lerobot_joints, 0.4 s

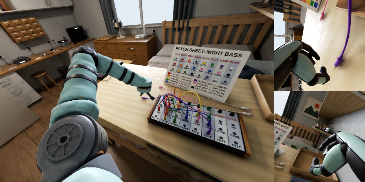R joints 35 70 -1 122 76 -54 62, 545 -239 1097, 44 52 -73, 84 6 55, 13, tips 14 22 91, 14 57 91, 5 37 62. L joints 104 88 -127 110 -159 73 -120, 477 498 850, -19 45 -87, -93 -37 1, 12, tips 15 -22 91, 14 -57 92, 5 -36 62. Torso joints 201. Base. Head 50 34. Camera 144 68 1331, 43 64 -64, 75 -64 -14
{"right_j1.pos": 34.9, "right_j2.pos": 69.9, "right_j3.pos": -1.0, "right_j4.pos": 122.1, "right_j5.pos": 76.4, "right_j6.pos": -54.4, "right_j7.pos": 61.6, "right_grip.pos": 16, "right_thumb_x.pos": 14.2, "right_thumb_y.pos": 21.7, "right_thumb_z.pos": 90.7, "right_index_x.pos": 14.2, "right_index_y.pos": 57.3, "right_index_z.pos": 91.3, "right_middle_x.pos": 5.2, "right_middle_y.pos": 36.8, "right_middle_z.pos": 62.2, "left_j1.pos": 104.2, "left_j2.pos": 88.1, "left_j3.pos": -127.0, "left_j4.pos": 110.4, "left_j5.pos": -159.1, "left_j6.pos": 73.0, "left_j7.pos": -120.2, "left_grip.pos": 15, "left_thumb_x.pos": 14.6, "left_thumb_y.pos": -22.1, "left_thumb_z.pos": 90.5, "left_index_x.pos": 14.4, "left_index_y.pos": -56.8, "left_index_z.pos": 91.7, "left_middle_x.pos": 5.4, "left_middle_y.pos": -36.2, "left_middle_z.pos": 62.1, "t1.pos": 200.9, "forward.pos": 0.0, "left.pos": 0.0, "turn_left.pos": 0.0, "pan.pos": 49.8, "tilt.pos": 33.6}

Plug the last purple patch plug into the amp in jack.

{"right_j1.pos": 34.9, "right_j2.pos": 69.9, "right_j3.pos": -1.0, "right_j4.pos": 122.1, "right_j5.pos": 76.4, "right_j6.pos": -54.3, "right_j7.pos": 61.6, "right_grip.pos": 16, "right_thumb_x.pos": 13.9, "right_thumb_y.pos": 21.5, "right_thumb_z.pos": 90.0, "right_index_x.pos": 13.9, "right_index_y.pos": 57.1, "right_index_z.pos": 91.2, "right_middle_x.pos": 5.2, "right_middle_y.pos": 36.9, "right_middle_z.pos": 62.4, "left_j1.pos": 100.5, "left_j2.pos": 85.5, "left_j3.pos": -126.6, "left_j4.pos": 109.1, "left_j5.pos": -161.2, "left_j6.pos": 71.8, "left_j7.pos": -115.9, "left_grip.pos": 15, "left_thumb_x.pos": 14.8, "left_thumb_y.pos": -22.0, "left_thumb_z.pos": 90.4, "left_index_x.pos": 14.6, "left_index_y.pos": -56.6, "left_index_z.pos": 91.7, "left_middle_x.pos": 5.4, "left_middle_y.pos": -36.3, "left_middle_z.pos": 62.2, "t1.pos": 201.0, "forward.pos": 0.0, "left.pos": 0.0, "turn_left.pos": 0.0, "pan.pos": 49.8, "tilt.pos": 33.6}
